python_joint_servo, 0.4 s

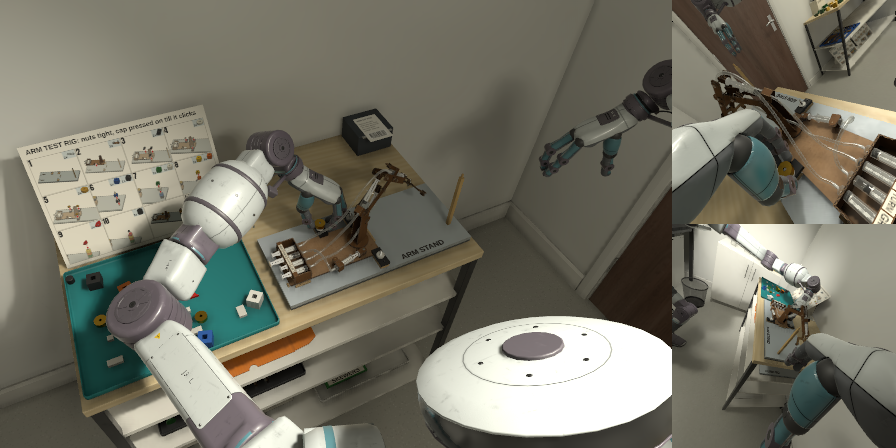R joints -22 127 52 65 149 -82 -83, 805 -450 221, 0 1 -100, 9 100 1, 119, tips 21 -14 152, 30 130 154, 6 130 155. L joints 110 41 -65 80 106 -80 -56, 821 160 60, 0 0 -100, 3 100 0, 24, tips 26 -34 153, 33 -77 153, 9 -79 154. Torso joints 291. Base. Camera -36 240 1015, 66 -9 -75, -10 -99 4
right.servo_j([-0.390, 2.218, 0.913, 1.132, 2.594, -1.435, -1.445])
right.gripper.move(0.119)
right.move_thumb(0.021, -0.014, 0.152)
right.move_index(0.030, 0.130, 0.154)
right.move_middle(0.006, 0.130, 0.155)
left.servo_j([1.912, 0.709, -1.142, 1.395, 1.849, -1.401, -0.976])
left.gripper.move(0.024)
left.move_thumb(0.026, -0.034, 0.153)
left.move_index(0.033, -0.077, 0.153)
left.move_middle(0.009, -0.079, 0.154)
torso.move(0.291)
base.move(0.000, 0.000, 0.000)

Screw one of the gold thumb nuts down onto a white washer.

right.servo_j([-0.394, 2.219, 0.913, 1.130, 2.595, -1.435, -1.447])
left.servo_j([1.911, 0.837, -1.205, 1.658, 1.504, -1.102, -0.178])
left.gripper.move(0.021)
left.move_thumb(0.023, -0.037, 0.152)
torso.move(0.292)
